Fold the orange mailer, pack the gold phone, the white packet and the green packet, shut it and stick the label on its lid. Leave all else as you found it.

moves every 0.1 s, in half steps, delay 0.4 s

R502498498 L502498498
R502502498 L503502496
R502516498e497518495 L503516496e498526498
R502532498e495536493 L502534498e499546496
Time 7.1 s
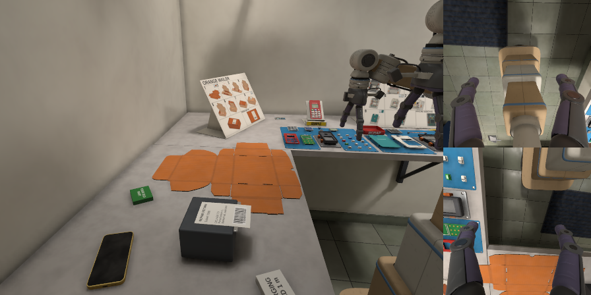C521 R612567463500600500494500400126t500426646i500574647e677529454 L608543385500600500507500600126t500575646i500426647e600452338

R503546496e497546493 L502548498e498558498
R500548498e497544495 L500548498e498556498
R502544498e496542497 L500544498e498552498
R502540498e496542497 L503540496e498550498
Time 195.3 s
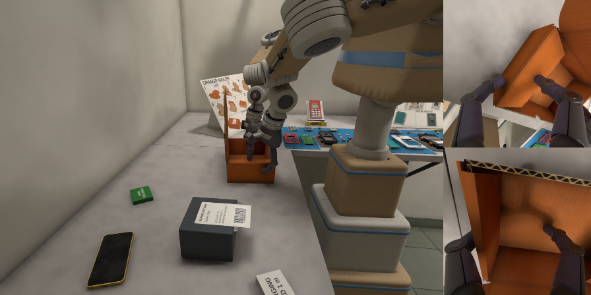C521 R521595474484599502508504400087t500448646i500552647e550497514 L526584427481595525442469575057t500541646i500467646e537488363

L501506506496490497500t500488500i500518498
Ri500484501 L503506507495486495500t500482499i500526495
L505508507495486493500t500490500i500513498
L505508507495484493500t500498500i500500497
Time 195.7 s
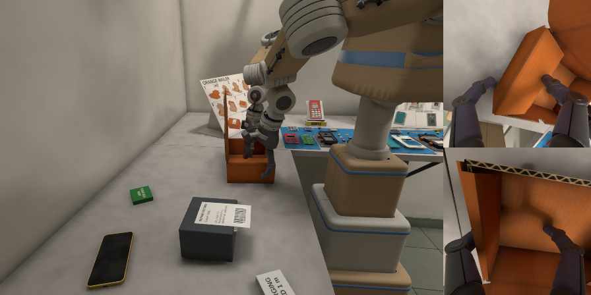C521 R521595474484599502508503400087t500448646i500552647e550497514 L524585427479595523449469580077t500549646i500455646e537488365

L502508509495482493500t500501500i500498497
L504510509489478492500t500499499i500499497
L507510507483476491500t500498500i500501498
L506510503477486494500t500498500i500502498
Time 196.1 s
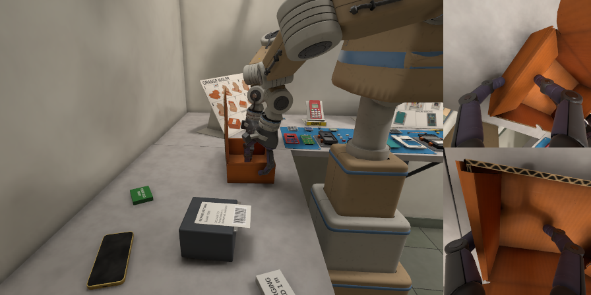C521 R521595474484599502508503400087t500448646i500552647e550497514 L524587428480596518440474575047t500536646i500473644e537490369

L503510494474500497500t500497500i500503498
Ri500486501 L500510490477510502500t500496499i500503498
L497508485485516503500t500498499i500501498
Ri500486502 L497508483489518504500t500501499i500496499
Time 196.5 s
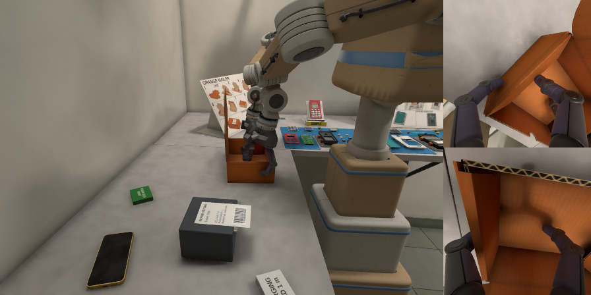C521 R521595474484599502508504400086t500448646i500551646e550497514 L525589429484599507428484567049t500537645i500471641e538491377

L495508483489516504500i500495500
Ri500486502 L495508485489508502500
L495510485492500500500
L493510484492496500500
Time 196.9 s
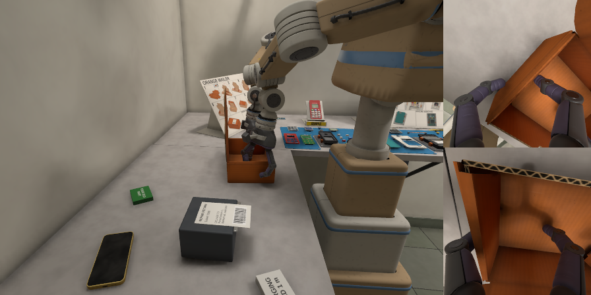C521 R521596474484599502508503400087t500448646i500551646e550497514 L524591427483598495434493575046t500536645i500473638e539492387

L493510484492496499500
L493512484492494499500
L493510484494496501500i500501500
L494506489493504503500t500495500i500502500
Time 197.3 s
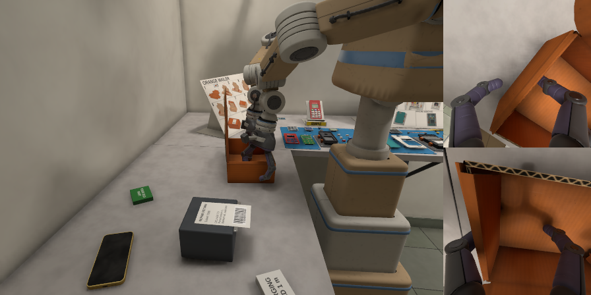C521 R521595474484599502508503400087t500448646i500552647e550497514 L523592425482598490438496579054t500540644i500469638e539492389

L493504493495510503500i500503500
L491502494495512503500t500494500i500504499
Ri500485501 L493502497495514503500t500493500i500504499
L492500499495516505500t500493499i500504498
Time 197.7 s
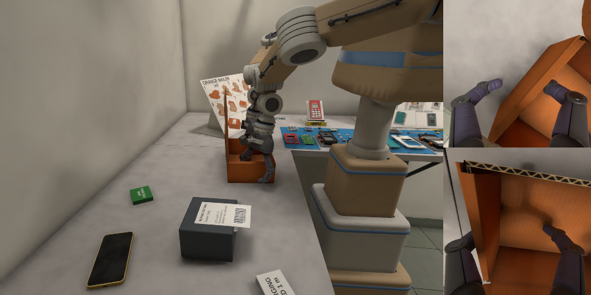C521 R521595474484599502508503400087t500448646i500552647e550497514 L522594424482597486438499578055t500541644i500469638e540493391

L492500499497516506500t500493498i500504498
L492500499497514504500t500493498i500504498
L492500499497516504500t500493497i500505497
L494498499497522507500t500493497i500505497
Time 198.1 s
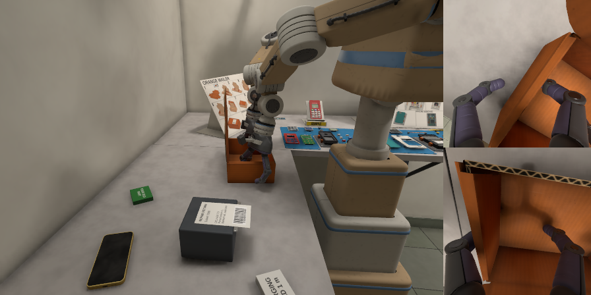C521 R521595474484599502508503400087t500448646i500552647e550497514 L521595424478596486446500584048t500537644i500473638e541493393

L494498499498528510500t500489492i500511489e496504487
L494498499498530512500t500487485i500511490
Ri500487501 L494500499498532512500t500491485i500506493
L494498499498532510500t500492488i500503497e496504479
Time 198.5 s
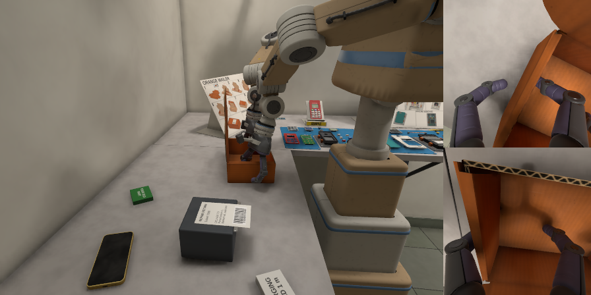C521 R521595474484599502508503400086t500448646i500551646e550497514 L519595425473595487457500590037t500532642i500478635e541493394

Ri500487502 L494498497498532510500t500496495i500499501
L496498497500532510500t500494497i500503499e495506471
L496498497500530510500i500504499
L498498498499518506500t500486496i500512496e497504481
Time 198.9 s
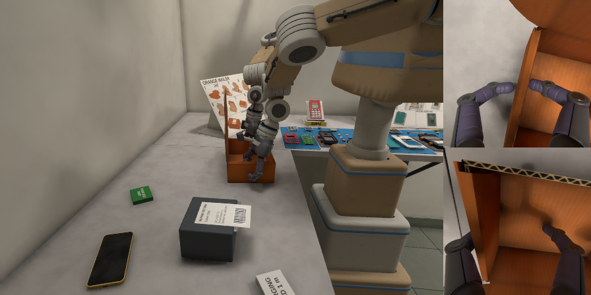C521 R521596474484599502508503400087t500448646i500551646e550497514 L517595426463593493479499598019t500524630i500488625e540493392

L498498498t500486496i500512496
Lt500486496i500511497
Lt500486494i500513495
Lt500485493i500514494
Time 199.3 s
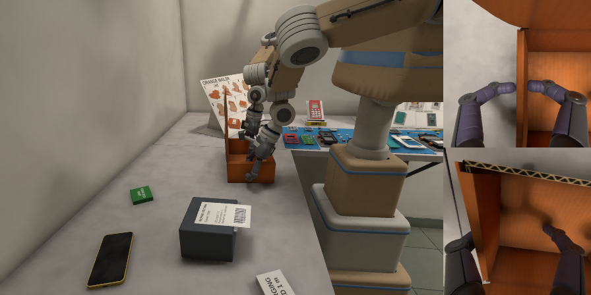C521 R521595474484599502508504400087t500448646i500552647e550497514 L516595426457590501500499600015t500522627i500491624e539494387

Lt500485492i500515493
hold
hold
L500496498506500501500
